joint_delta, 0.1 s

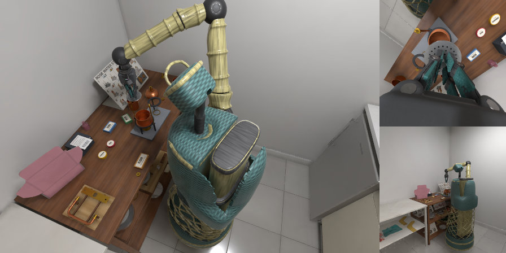R joints 160 22 46 117 -33 -68 103, 536 -27 337, 1 0 -100, 73 69 0, 10. Torso joints 518. Base. Camera -254 440 1091, 39 -49 -78, -79 -61 -1

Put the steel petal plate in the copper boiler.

R491501485553480550582490 B500500500
